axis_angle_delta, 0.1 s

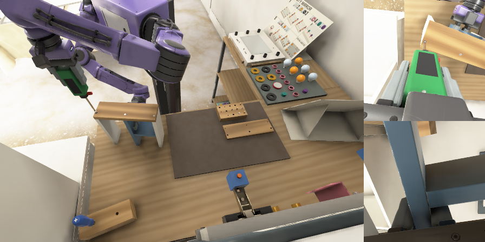R 356 284 144, 79 62 0, -62 79 0, 20. L 431 195 419, 1 0 -100, -73 68 -1, 46. Base. Camera 506 738 799, -41 -39 -83, -67 74 -2

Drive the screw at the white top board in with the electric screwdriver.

right position: 0.1 0.0 0.0; rotation: 0.32 0.05 -0.95 0.2; gripper: 0.0
left position: 0.1 0.1 -1.1; rotation: 0.26 0.82 -0.50 0.9; gripper: 3.6
